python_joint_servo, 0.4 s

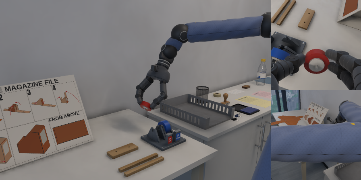R joints 104 44 -102 107 -52 26 147, 746 -62 134, -6 58 -81, 97 23 9, 44, tips 0 -33 176, 15 29 177, -15 37 178. Torso joints 547. Camera -73 678 513, 74 -61 -28, -64 -77 -1
arm.servo_j([1.813, 0.777, -1.788, 1.867, -0.913, 0.458, 2.567])
arm.gripper.move(0.044)
arm.move_thumb(0.000, -0.033, 0.176)
arm.move_index(0.015, 0.029, 0.177)
arm.move_middle(-0.015, 0.037, 0.178)
torso.move(0.547)

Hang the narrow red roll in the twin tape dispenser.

arm.servo_j([1.640, 0.933, -1.680, 1.980, -0.678, 0.478, 2.709])
arm.gripper.move(0.029)
arm.move_thumb(0.000, -0.018, 0.172)
arm.move_index(0.015, 0.022, 0.176)
arm.move_middle(-0.015, 0.022, 0.175)
